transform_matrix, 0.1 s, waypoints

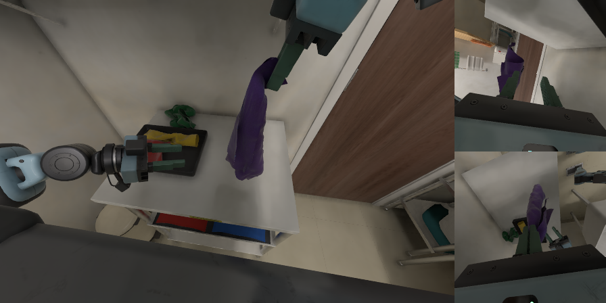R 433 -30 406, 17 21 -96, -98 7 -16, 2. L 408 177 203, 44 -84 -31, 89 46 1, 44. Base. Head 8 50. Camera 177 11 518, 64 9 -76, 15 -99 0
right matrix: -0.031 -0.984 0.175 0.433 -0.974 0.069 0.214 -0.030 -0.223 -0.164 -0.961 0.406; gripper: 0.002
left matrix: -0.139 0.886 0.443 0.408 0.276 0.464 -0.841 0.177 -0.951 0.006 -0.309 0.203; gripper: 0.044
base: 0.000 0.000 0.000
head: 0.146 0.867

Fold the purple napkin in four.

right matrix: -0.056 -0.982 0.180 0.433 -0.973 0.094 0.210 -0.031 -0.223 -0.164 -0.961 0.405; gripper: 0.000
left matrix: -0.139 0.886 0.443 0.408 0.276 0.464 -0.841 0.175 -0.951 0.006 -0.309 0.204
base: 0.000 0.001 -0.001
